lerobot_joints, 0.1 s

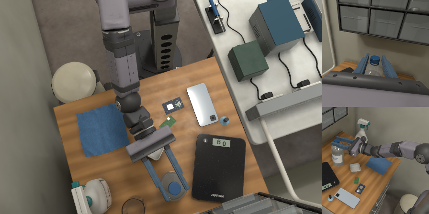R joints -86 56 76 -34 -42 25, 16 771 207, -30 95 -9, 95 30 0, 48. Torso joints 853. Camera 47 695 987, -4 -20 -98, -98 18 1
{"j1.pos": -85.6, "j2.pos": 56.0, "j3.pos": 76.3, "j4.pos": -34.0, "j5.pos": -41.9, "j6.pos": 24.5, "grip.pos": 37, "t1.pos": 853.4}

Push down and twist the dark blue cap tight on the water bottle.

{"j1.pos": -80.2, "j2.pos": 62.4, "j3.pos": 63.6, "j4.pos": -59.7, "j5.pos": -48.5, "j6.pos": 44.1, "grip.pos": 37, "t1.pos": 853.4}
